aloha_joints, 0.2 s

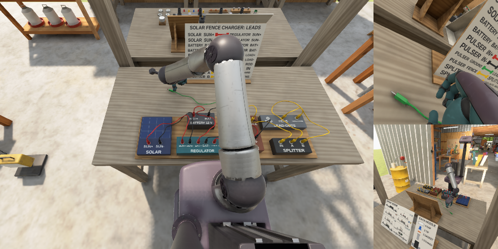R joints -10 60 27 80 94 -49 -72, 648 207 922, 2 -3 -100, 92 -40 3, 13, tips 17 27 106, 17 67 108, 6 43 74, -10 40 66, -21 39 60. Torso joints 775. Base. Head 0 62. Camera 8 155 1641, 47 0 -88, 0 -100 0
[-0.175, 1.050, 0.477, 1.401, 1.647, -0.847, -1.263, 0.13, 0.017, 0.027, 0.106, 0.017, 0.067, 0.108, 0.006, 0.043, 0.074, -0.010, 0.040, 0.066, -0.021, 0.039, 0.060, 0.775, 0.000, 0.000, 0.000, -0.001, 1.081]

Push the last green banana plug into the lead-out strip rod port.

[-0.194, 1.120, 0.481, 1.314, 1.678, -0.867, -1.243, 0.13, 0.017, 0.027, 0.106, 0.017, 0.067, 0.108, 0.006, 0.043, 0.074, -0.010, 0.040, 0.067, -0.021, 0.039, 0.060, 0.775, 0.000, 0.000, 0.000, -0.001, 1.081]
